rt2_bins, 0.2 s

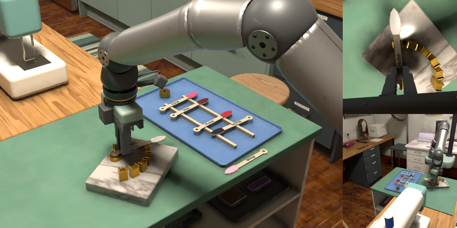R 640 174 851, 0 0 -100, -99 16 0, 10. Camera -51 598 1451, 66 -53 -54, -62 -78 1

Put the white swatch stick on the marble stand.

0 128 128 126 128 128 128 255
